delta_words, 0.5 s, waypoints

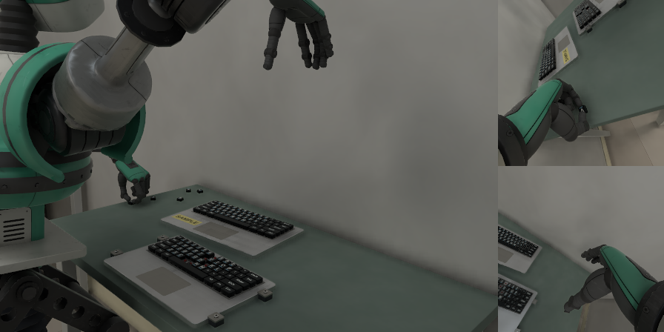R 77 47 889, 0 100 0, 72 0 69, 96, tips 15 -12 123, 21 106 124, 4 106 125, -13 107 122, -28 104 102. L -339 499 1367, 1 100 -1, -81 2 58, 4, tips 17 -31 107, 18 -58 109, 6 -43 74, -10 -40 66, -21 -39 59. Base. Camera 500, 1 26 96, 100 -2 0

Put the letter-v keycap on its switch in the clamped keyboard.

R right 0 L right 12 up 30 near 23 cw 6 close 2t500498499i500502499m500500496r500500496l500500498
